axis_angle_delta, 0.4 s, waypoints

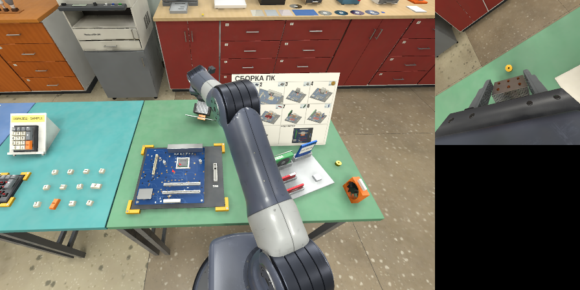R 777 206 83, 53 -7 -85, -22 -97 -5, 70. Base. Head 0 52. Camera 16 154 689, 62 0 -79, 0 -100 0

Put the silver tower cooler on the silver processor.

position: 3.8 -1.1 -2.7; rotation: -0.66 -0.53 -0.53 5.3; gripper: 3.6
base: 0.0 0.0 0.0
